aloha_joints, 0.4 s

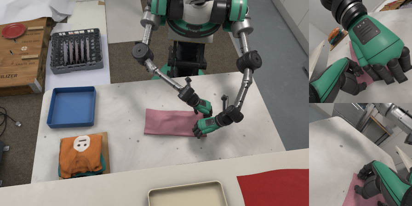R joints 86 13 -70 67 93 -70 -49, 579 75 17, 0 0 -100, -9 100 0, 24, tips 15 28 124, 21 66 125, 4 67 125, -12 67 122, -27 69 109. L joints 88 17 -59 44 92 -76 -64, 684 82 18, 0 1 -100, -14 99 1, 24, tips 15 -28 125, 21 -66 125, 4 -66 125, -13 -67 122, -27 -69 109. Torso joints 124. Base. Camera 1223 -118 1093, -53 -4 -85, -11 99 2
[1.542, 0.296, -1.033, 0.774, 1.605, -1.328, -1.110, 0.25, 0.015, -0.028, 0.125, 0.021, -0.066, 0.125, 0.004, -0.066, 0.125, -0.013, -0.067, 0.122, -0.027, -0.069, 0.109, 1.509, 0.225, -1.218, 1.173, 1.617, -1.221, -0.859, 0.25, 0.015, 0.028, 0.124, 0.021, 0.066, 0.125, 0.004, 0.067, 0.125, -0.012, 0.067, 0.122, -0.027, 0.069, 0.109, 0.124, 0.000, 0.000, 0.000]

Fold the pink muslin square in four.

[1.538, 0.293, -1.032, 0.766, 1.604, -1.324, -1.118, 0.25, 0.015, -0.028, 0.125, 0.021, -0.067, 0.125, 0.004, -0.066, 0.125, -0.013, -0.067, 0.122, -0.027, -0.069, 0.109, 1.504, 0.225, -1.219, 1.172, 1.614, -1.217, -0.863, 0.25, 0.015, 0.028, 0.124, 0.021, 0.066, 0.126, 0.004, 0.067, 0.125, -0.012, 0.067, 0.122, -0.027, 0.069, 0.109, 0.124, 0.000, 0.000, 0.000]
